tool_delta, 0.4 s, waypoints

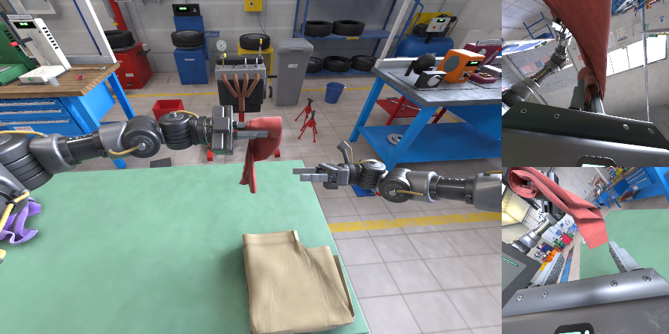R 150 427 397, -100 0 -1, 0 57 82, 84. L 29 268 395, 100 0 0, 0 -57 82, 7. Base. Head 0 45. Camera 1508, 0 71 71, 100 0 0

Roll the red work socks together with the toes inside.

R484511501500500464504 L500500500501501554498
